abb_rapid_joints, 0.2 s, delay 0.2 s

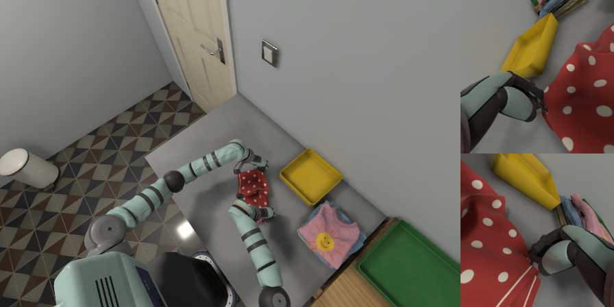R joints 81 17 -72 79 77 -122 150, 562 7 11, 2 -1 -100, 84 -54 2, 0, tips 13 38 101, 20 46 104, 4 46 104. L joints 61 30 -21 59 79 -74 -4, 689 179 23, 5 -4 -100, -76 65 -6, 0, tips 14 -37 102, 22 -47 105, 4 -43 104. Torso joints 193. Base. Camera 394 -127 983, 22 43 -88, 78 -61 -11
T_ROB_R: MoveAbsJ [81.2,17.3,-72.3,78.6,77.2,-122.3,150.1], vmax, fine, tool0;
T_ROB_R: g_MoveTo 0.0;
T_ROB_R: Set_thumb [13.4,38.1,101.2];
T_ROB_R: Set_index [19.8,46.0,104.3];
T_ROB_R: Set_middle [3.9,46.4,104.0];
T_ROB_L: MoveAbsJ [61.5,30.2,-21.2,59.0,78.9,-74.5,-4.4], vmax, fine, tool0;
T_ROB_L: g_MoveTo 0.0;
T_ROB_L: Set_thumb [14.4,-37.2,102.0];
T_ROB_L: Set_index [21.6,-46.6,105.1];
T_ROB_L: Set_middle [4.3,-42.8,103.5];
Set_torso [193.3];
Set_base [0.0,0.0,0.0];

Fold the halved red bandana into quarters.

T_ROB_R: MoveAbsJ [82.0,18.2,-71.6,81.2,79.6,-124.9,151.3], vmax, fine, tool0;
T_ROB_R: Set_thumb [16.0,55.8,92.8];
T_ROB_R: Set_index [16.3,30.0,96.6];
T_ROB_R: Set_middle [3.4,39.5,100.7];
T_ROB_L: MoveAbsJ [62.0,31.2,-20.9,60.3,80.0,-76.3,-2.9], vmax, fine, tool0;
T_ROB_L: Set_thumb [15.9,-56.7,91.3];
T_ROB_L: Set_index [16.1,-29.8,97.0];
T_ROB_L: Set_middle [3.7,-38.4,101.0];
